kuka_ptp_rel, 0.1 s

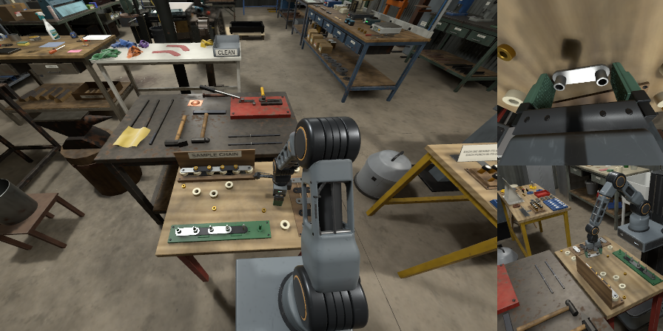R joints -1 37 115 0 28 -79, 464 10 20, -1 0 -100, 99 -17 0, 94. Torso joints 518. Base. Camera 18 163 724, 66 -3 -75, -5 -100 0

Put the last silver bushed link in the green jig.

GRIP(68.5)
